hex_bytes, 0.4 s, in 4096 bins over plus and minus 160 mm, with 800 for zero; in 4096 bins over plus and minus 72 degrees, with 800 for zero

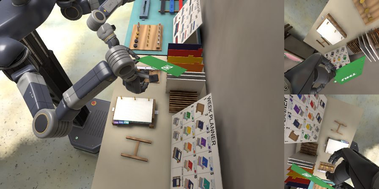R -12 583 460, 41 52 75, -25 85 -45, 29, tips 15 25 124, 24 69 126, 6 69 125, -10 40 66, -21 39 60. L -52 595 581, 94 13 -32, 27 -84 47, 0, tips 16 -42 124, 23 -53 125, 9 -53 125, -10 -43 56, -22 -42 51. Base. Camera 956, -4 84 55, 100 5 0

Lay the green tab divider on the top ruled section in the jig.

81F6AB86080682E810B0E800800800800800800800800800800800800800800800806803801800800800FFF800800800800800800800800800800800800800800800800800800
